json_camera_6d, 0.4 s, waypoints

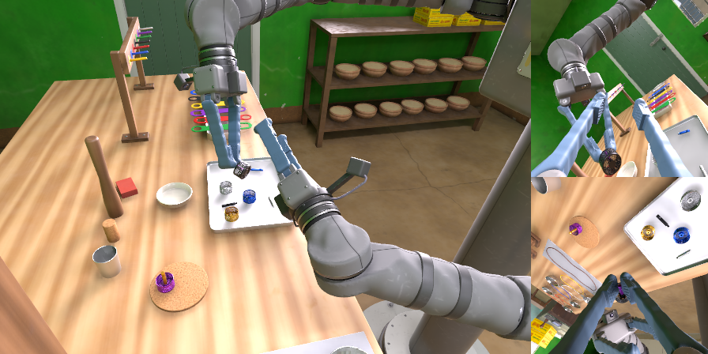R -65 -29 610, 11 98 14, 40 -17 90, 4. L 12 -71 600, -37 -74 57, 48 38 79, 43. Camera 1308, 2 -80 -60
{"right": {"position": [-0.065, -0.029, 0.610], "rotation": [-0.911, 0.043, 0.411, 0.398, -0.172, 0.901], "gripper": 0.004}, "left": {"position": [0.012, -0.071, 0.600], "rotation": [0.797, -0.564, -0.214, 0.479, 0.375, 0.794], "gripper": 0.043}}

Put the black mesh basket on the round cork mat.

{"right": {"position": [-0.100, 0.054, 0.572], "rotation": [-0.884, -0.166, -0.437, -0.442, -0.002, 0.897], "gripper": 0.000}, "left": {"position": [0.055, -0.058, 0.577], "rotation": [0.611, -0.652, -0.449, 0.702, 0.185, 0.688], "gripper": 0.043}}
